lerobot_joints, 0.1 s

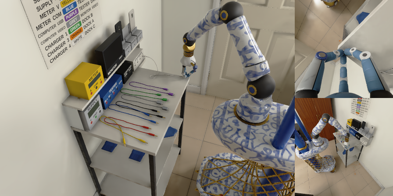R joints 38 39 4 101 -5 41 -45, 449 -276 843, 0 -1 -100, 97 23 -1, 5, tips 0 -9 144, 10 4 145, -11 5 145. Torso joints 515. Base. Camera 180 912 1749, 31 -67 -67, -92 -38 -4
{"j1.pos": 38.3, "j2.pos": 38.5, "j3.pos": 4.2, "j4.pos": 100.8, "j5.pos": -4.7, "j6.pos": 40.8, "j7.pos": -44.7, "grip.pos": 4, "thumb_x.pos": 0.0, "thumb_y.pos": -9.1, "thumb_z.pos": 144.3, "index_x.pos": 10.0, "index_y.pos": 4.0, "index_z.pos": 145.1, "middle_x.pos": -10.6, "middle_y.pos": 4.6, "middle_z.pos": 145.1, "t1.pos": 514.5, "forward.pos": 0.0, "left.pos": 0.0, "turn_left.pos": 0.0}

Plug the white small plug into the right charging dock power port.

{"j1.pos": 37.1, "j2.pos": 34.3, "j3.pos": 3.4, "j4.pos": 107.9, "j5.pos": -3.8, "j6.pos": 37.8, "j7.pos": -41.0, "grip.pos": 0, "thumb_x.pos": 0.0, "thumb_y.pos": -8.6, "thumb_z.pos": 144.5, "index_x.pos": 5.4, "index_y.pos": 3.1, "index_z.pos": 143.1, "middle_x.pos": -6.0, "middle_y.pos": 3.6, "middle_z.pos": 143.1, "t1.pos": 514.5, "forward.pos": 0.0, "left.pos": 0.0, "turn_left.pos": 0.0}
